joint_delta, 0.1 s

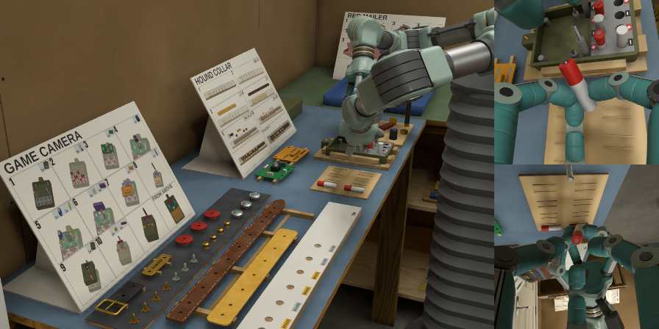R joints 67 20 -67 105 -120 92 78, 427 71 162, -15 56 -82, -85 35 39, 26, tips 0 -21 147, 18 11 146, -18 11 147. L joints 88 59 -122 122 -88 13 -115, 420 122 96, 21 -77 -61, -93 -35 12, 7, tips 0 20 132, 7 -5 132, -5 -5 132. Torso joints 429. Base. Camera 70 1642 663, 37 -85 -38, -92 -40 0

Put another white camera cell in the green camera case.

R500501502501501500501501t500500500i500500500m500500500 L394511626484633506258493t500491495i491506492m510508491 T499 B500500500
